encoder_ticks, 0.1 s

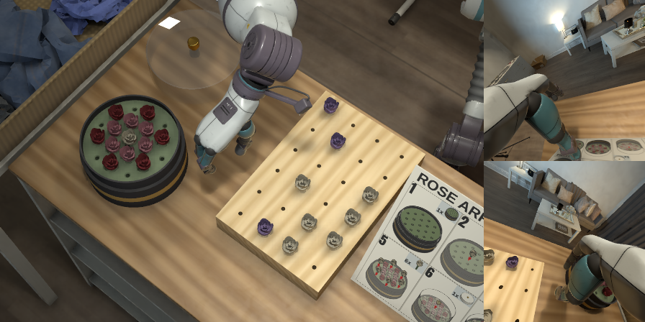R joints 17 83 37 119 59 -91 58, 609 -598 153, 1 -1 -100, 78 -62 1, 28, tips 21 24 153, 22 91 154, 9 55 92. L joints 116 8 -42 89 36 -115 47, 831 -53 295, 0 0 -100, -100 0 0, 119, tips 21 13 152, 30 -130 154, 6 -130 154. Torso joints 283. Camera 1223 -335 1441, -43 -16 -89, -30 95 -3
2246,2990,2472,3399,2723,1015,2710,28,21,24,153,22,91,154,9,55,92,3364,2138,1570,3059,2454,740,2579,119,21,13,152,30,-130,154,6,-130,154,283

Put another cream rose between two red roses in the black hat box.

2246,3004,2449,3470,2741,1012,2772,28,21,24,153,22,91,154,9,55,92,3364,2138,1571,3059,2454,740,2579,119,21,13,152,30,-130,154,6,-130,154,283
